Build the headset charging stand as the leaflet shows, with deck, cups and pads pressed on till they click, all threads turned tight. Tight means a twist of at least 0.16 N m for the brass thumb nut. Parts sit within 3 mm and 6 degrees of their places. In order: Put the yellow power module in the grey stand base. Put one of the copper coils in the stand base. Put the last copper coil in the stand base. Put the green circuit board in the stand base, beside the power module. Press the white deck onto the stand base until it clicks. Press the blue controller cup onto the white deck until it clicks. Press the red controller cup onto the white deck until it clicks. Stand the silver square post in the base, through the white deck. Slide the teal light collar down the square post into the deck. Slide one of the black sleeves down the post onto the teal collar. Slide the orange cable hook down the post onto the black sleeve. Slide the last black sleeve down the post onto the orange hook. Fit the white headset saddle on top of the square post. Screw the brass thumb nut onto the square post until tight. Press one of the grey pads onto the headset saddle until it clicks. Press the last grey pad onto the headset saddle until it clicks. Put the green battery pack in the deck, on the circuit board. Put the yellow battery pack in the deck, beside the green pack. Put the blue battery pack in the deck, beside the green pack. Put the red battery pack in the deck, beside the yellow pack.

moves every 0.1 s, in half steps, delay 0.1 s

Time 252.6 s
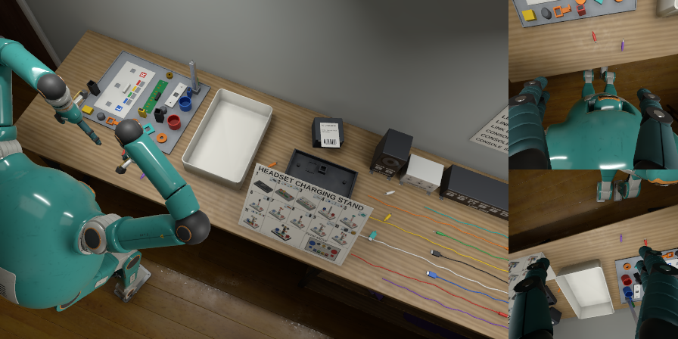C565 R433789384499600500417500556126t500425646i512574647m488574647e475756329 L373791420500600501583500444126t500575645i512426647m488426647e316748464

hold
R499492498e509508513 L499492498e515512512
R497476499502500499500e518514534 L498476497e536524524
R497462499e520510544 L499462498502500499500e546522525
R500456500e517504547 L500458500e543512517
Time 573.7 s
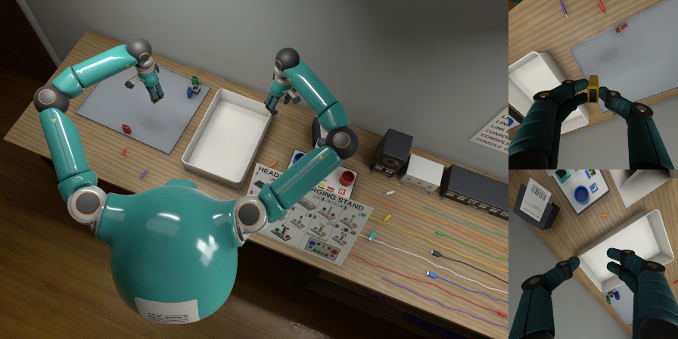C565 R532790457500600500424500435039t500472645i512527646m488528647e567741400 L417800465500600501433500574011t500514645i512486646m488487647e357749415

B522529578
B521529577
B521528575
B520526571
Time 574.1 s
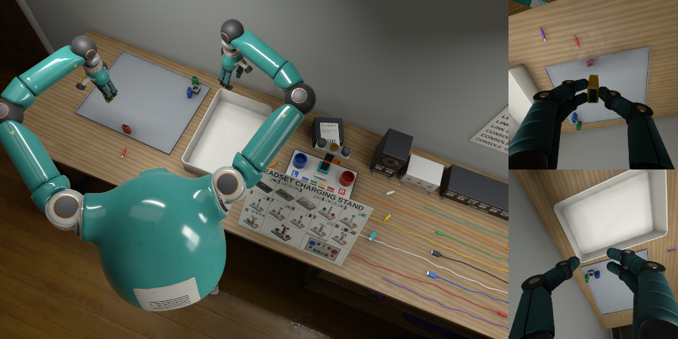C565 R488790481500600500442500419039t500472645i512527646m488528647e536741433 L374800462500600501418500557011t500514645i512486646m488487647e328749399

B519524565
B517521557
B514517547
B511514537
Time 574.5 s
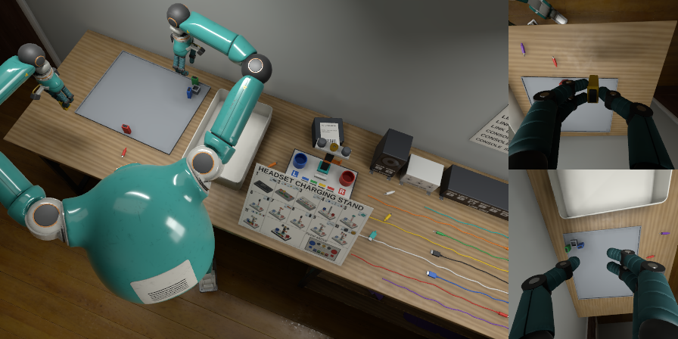C565 R449790492501600500458500409039t500472645i512527646m488528647e508741453 L341800452500600501408500540011t500514645i512486646m488487647e309749383

B507509525
B504504513
hold
hold
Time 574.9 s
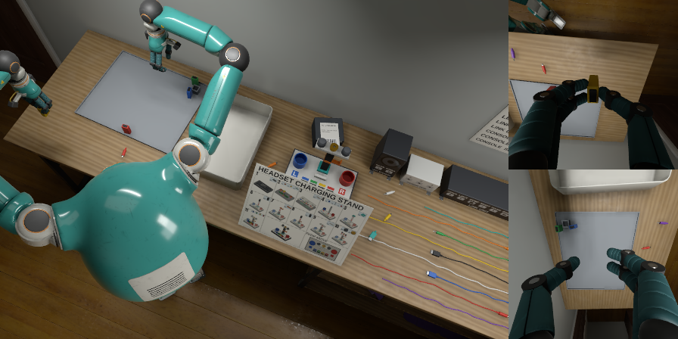C565 R435790494501600500464500407039t500472645i512527646m488528647e500741458 L331800447500600501406500534011t500514645i512486646m488487647e305749377

hold
hold
Lt500489496i500510496
hold
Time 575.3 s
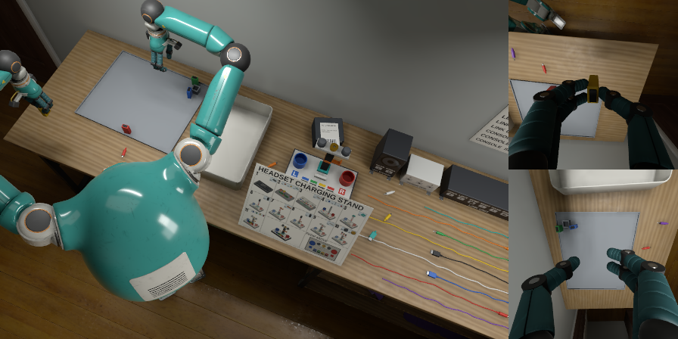C565 R436790494500600500464500407039t500472645i512527646m488528647e500741458 L331800447500600501406500534011t500514645i512486646m488487647e305749378

hold
R508518511t500505500i500496500m500494499
R511540525
R519562540t500505500i500496500m500495500
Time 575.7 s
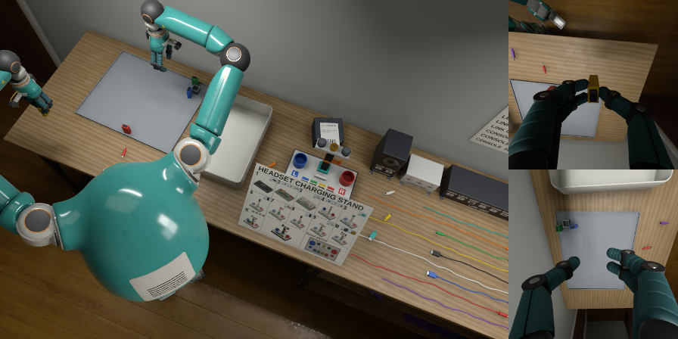C565 R437793495500600500464500407034t500474645i512526646m488525646e500742458 L331800447500600501406500534011t500515645i512486646m488487647e305749378

R525580550t500504500i500496500m500496500
R529590555t500501500i500501500m500501500
R530594558499500502500t500506498i500496499m500496499
R530596560t500501500i500498500m500498500
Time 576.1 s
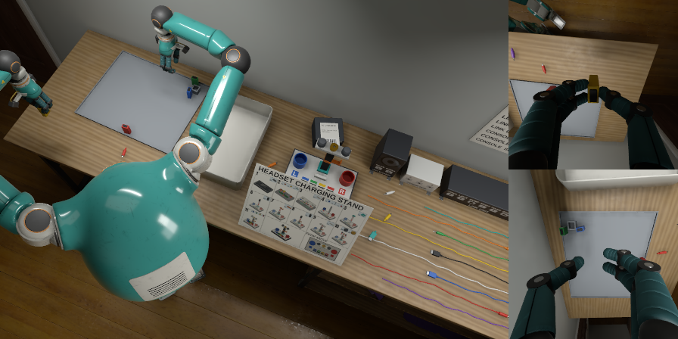C565 R443810506500600500464500407027t500478645i512523646m488522646e500750461 L331800447500600501406500534011t500515645i512486646m488487647e305749378

R530598560t500504499i500497499m500496499e486538517
R530598560t500509497i500493498m500492498e479536518
R529596559502502501500t500500501i500500501m500500501e475546520
R527594554t500496502e472552521
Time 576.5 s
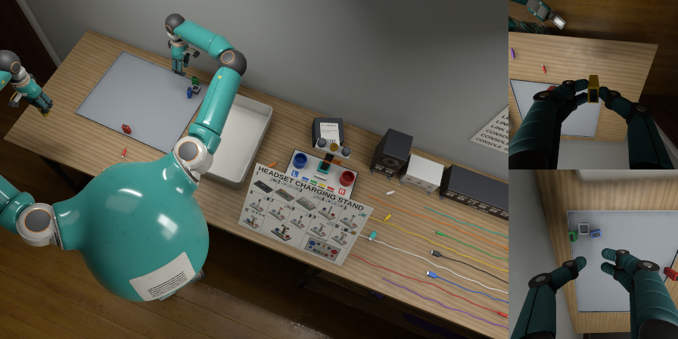C565 R449831520500600499463499407014t500485643i512518645m488516645e496759466 L331800447500600501406500534011t500515645i512486646m488487647e305749378

R524588548m500504501
R515576531
R505556512
R501530503t500499500
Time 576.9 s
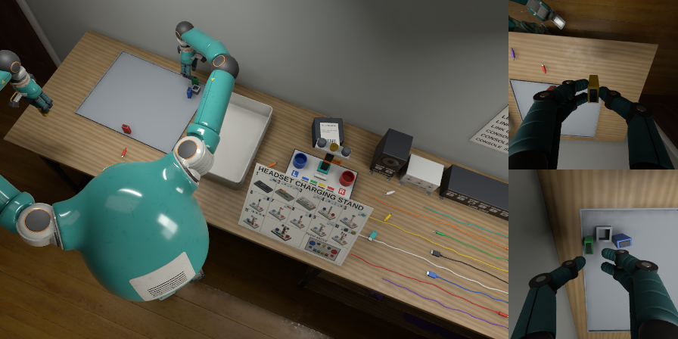C565 R454849528500600500463500407023t500480646i512520647m488519646e491769469 L331800447500600501406500534011t500515645i512486646m488487647e305749378

R500510500500500500500
hold
hold
hold
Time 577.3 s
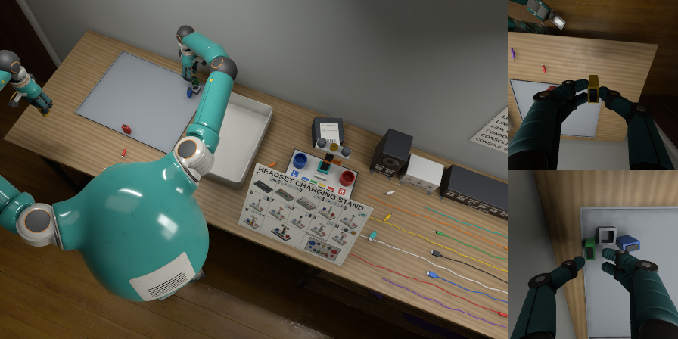C565 R454851529500600500463500407024t500479646i512520647m488520646e490770469 L331800447500600501406500534011t500515645i512486646m488487647e305749378

hold
R502496501
R503496499
hold
hold
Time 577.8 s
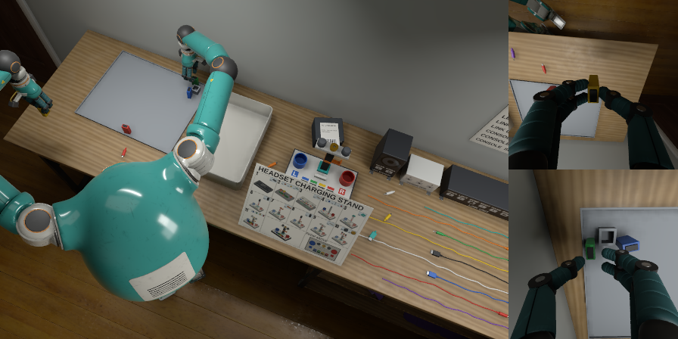C565 R454851528500600500463500407024t500479646i512520647m488520646e491769469 L331800447500600501406500534011t500515645i512486646m488487647e305749378

hold
R505514503503502499500
R511528504505504498500
R511532501
R506526501503502499500
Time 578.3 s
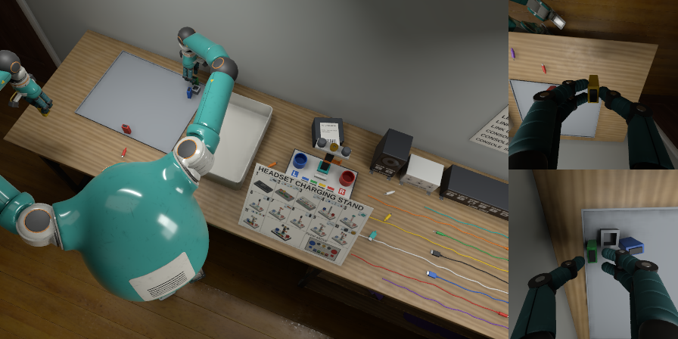C565 R456855529501600502461502408024t500479646i512520647m488520646e492771469 L331800447500600501406500534011t500515645i512486646m488487647e305749378

R500516500
hold
hold
hold
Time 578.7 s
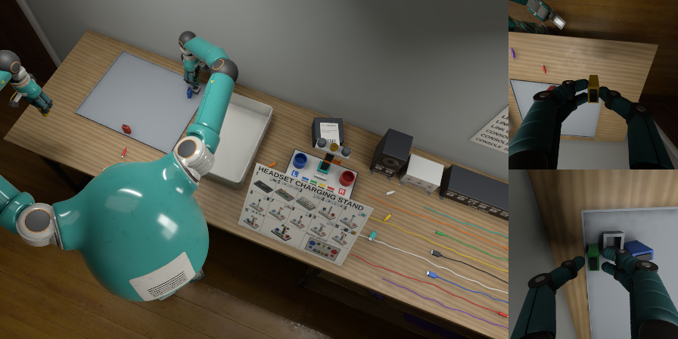C565 R456857529501600503460503408024t500479646i512520647m488520646e491772469 L331800447500600501406500534011t500515645i512486646m488487647e305749378

Rt500505500i500495500m500496500
hold
Rt500505500i500495500m500496500
Rt500505500i500495500m500496500
Rt500505500i500495500m500496500
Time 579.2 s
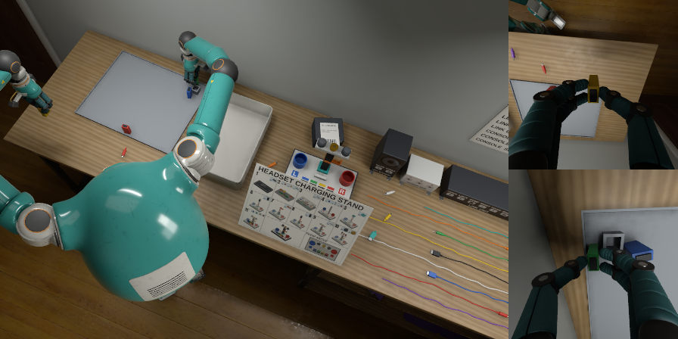C565 R456857529501600503460503408014t500484646i512515647m488516646e491772469 L331800447500600501406500534011t500515645i512486646m488487647e305749378

Rt500501499i500499499m500499500
Rt500506497i500495498m500496498
Rt500511495i500492496m500493497
Rt500513494i500490496m500491496
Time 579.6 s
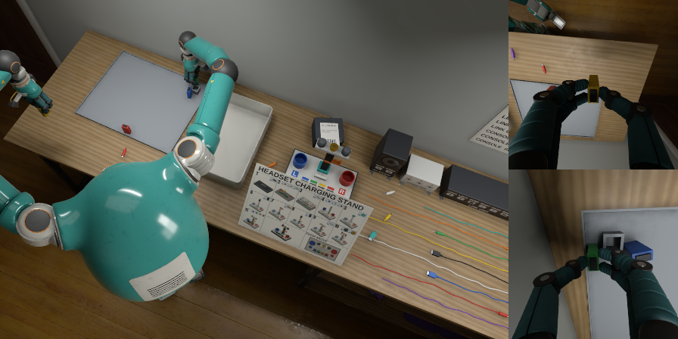C565 R456857529501600503460503408012t500486645i512514647m488515646e491772469 L331800447500600501406500534011t500515645i512486646m488487647e305749378

hold
R500490500t500512495m500491497
R500476500
R501454498
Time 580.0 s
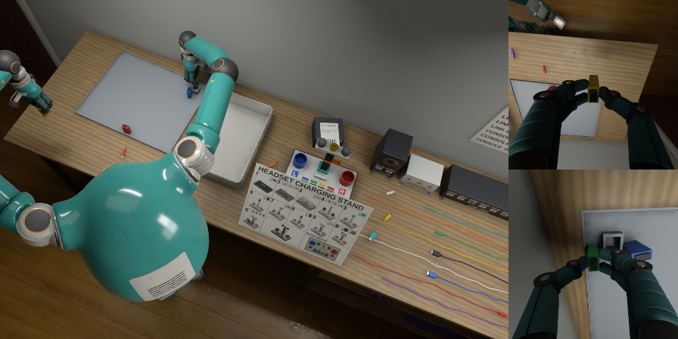C565 R456855529501600503460503408011t500486645i512514646m488515646e492771468 L331800447500600501406500534011t500515645i512486646m488487647e305749378

R498434495500498500500
R490422474498494499500
R479418443498488499500
R474416419500482500500
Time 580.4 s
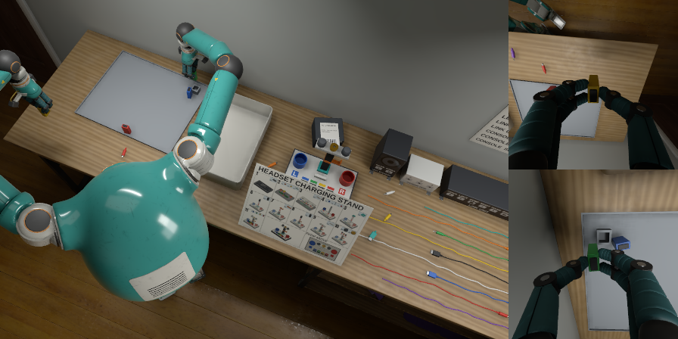C565 R454840523501600503465503406011t500486645i512514646m488515646e498762465 L331800447500600501406500534011t500515645i512486646m488487647e305749378

R472418411499480502500
R471418408497480501500
R471420408497482498500e525456475
R470420410498482499500
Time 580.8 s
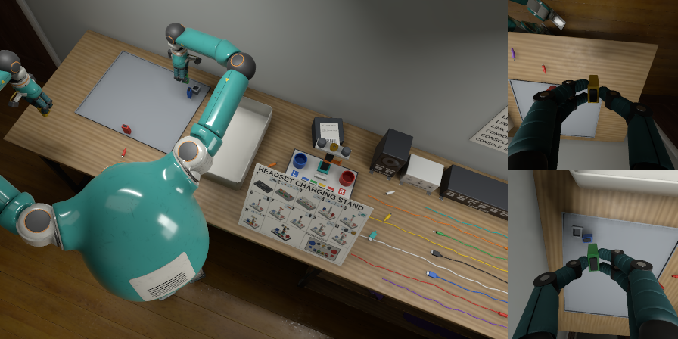C565 R447822503500600503479503402011t500486645i512514646m488515646e506752459 L331800447500600501406500534011t500515645i512486646m488487647e305749378

R470420410497480501500
R472422411497480501500
R473426414496482500500
R477454430496486500500
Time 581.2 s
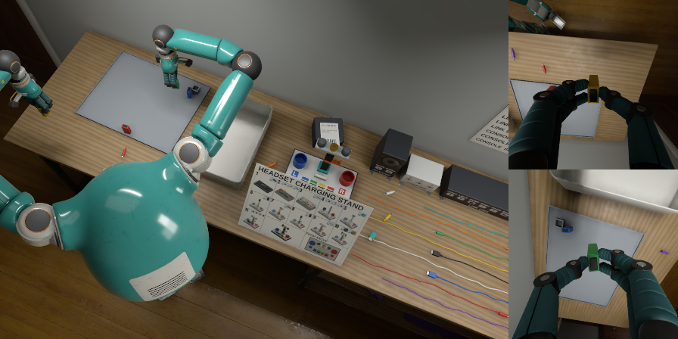C565 R441805484500600502493502400011t500486645i512514646m488515646e510746455 L331800447500600501406500534011t500515645i512486646m488487647e305749378

R482494454497490501500
R490518476498494499500
R496514491
hold
